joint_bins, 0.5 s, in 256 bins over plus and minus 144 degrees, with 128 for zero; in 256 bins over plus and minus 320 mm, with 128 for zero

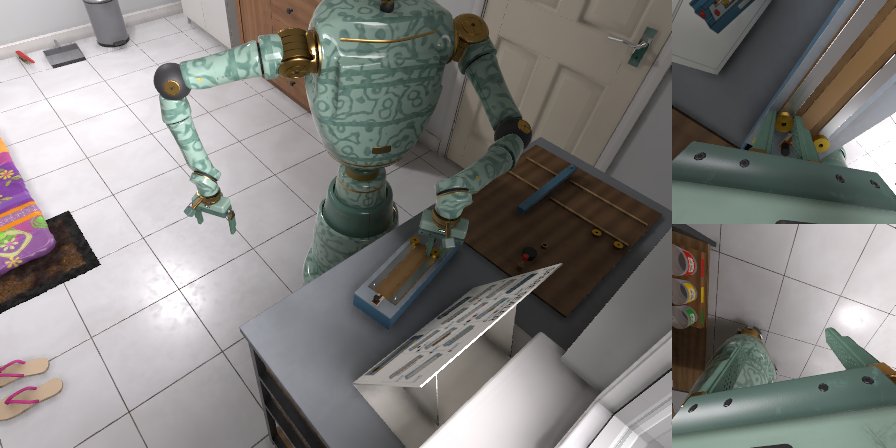R joints -25 86 -49 98 42 -17 89, 103 -523 682, 0 0 -100, -56 -83 0, 110. L joints 70 12 -76 76 99 -111 64, 508 39 877, 0 0 -100, -54 -84 0, 23. Torso joints 344. Base. Camera 1175 -427 1798, -65 19 -73, 24 97 3

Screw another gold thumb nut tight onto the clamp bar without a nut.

128 128 128 128 128 128 128 255 125 127 132 128 127 125 71 0 128 128 128 128
